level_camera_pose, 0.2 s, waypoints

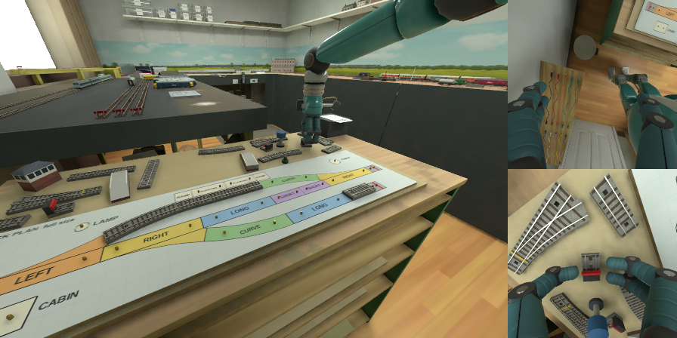R 179 224 584, 1 100 -3, -4 -2 -100, 35, tips 0 -26 130, 12 25 130, -12 25 131. L -388 -90 -228, 0 100 0, 79 0 61, 126, tips 0 75 145, 12 -74 147, -12 -74 147. Base. Head -43 30. Camera 252, 0 49 87, 100 0 0
R545556396501600497496498400035t500500500i500500500m500500500 L403477193500600500579500561126t500500500i500500500m500500500 B500500500 E500500

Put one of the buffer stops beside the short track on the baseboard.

R545559396501600498496498400035t500499499 E501500
